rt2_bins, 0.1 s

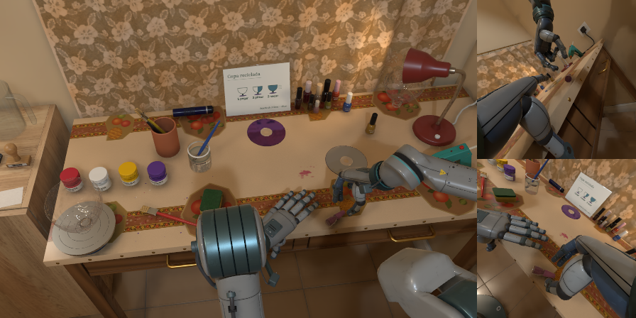R 464 -41 825, -22 15 -96, 91 39 -15, 34, tips 15 23 122, 23 72 123, 6 72 123, -9 31 78, -18 33 70. L 442 78 745, 38 -41 -83, -56 62 -56, 93, tips 15 37 105, 26 -136 97, 4 -150 97, -17 -141 93, -38 -121 81. Camera -84 227 1654, 65 -1 -76, -4 -100 -2

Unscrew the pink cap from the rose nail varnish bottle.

0 130 128 127 123 119 136 161 128 128 128 128 128 128 128 128 128 128 128 128 128 128 128 128 128 128 128 128 128 0 128 128 128 128 128 128 128 128 128 128 128 128 128 128 128
